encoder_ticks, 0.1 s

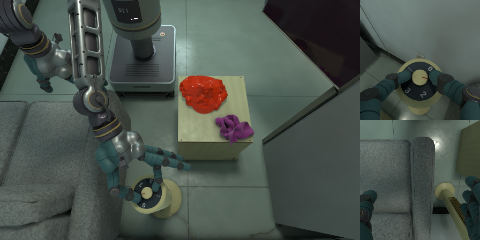R joints -18 46 -19 94 -9 44 -79, 724 -145 842, 0 0 -100, 0 100 0, 202, tips 0 -119 232, 37 116 235, 0 116 235, -37 116 235. L joints -24 88 -57 42 -4 28 150, 1133 184 836, 65 39 -65, 52 -86 1, 42, tips 0 37 232, 37 -164 207, 0 -33 235, -37 -164 207. Torso joints 19. Camera 1172 302 1550, -39 0 -92, 0 100 1
1838,2569,1830,3117,1942,2546,1153,202,0,-119,232,37,116,235,0,116,235,-37,116,235,1775,3047,1402,2530,2005,2365,3752,42,0,37,232,37,-164,207,0,-33,235,-37,-164,207,19

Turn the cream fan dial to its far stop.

1839,2569,1830,3117,1942,2546,1153,202,0,-119,232,37,116,235,0,116,235,-37,116,235,1775,3048,1403,2529,2005,2364,3752,34,0,32,232,37,-163,207,0,-28,235,-37,-164,207,19
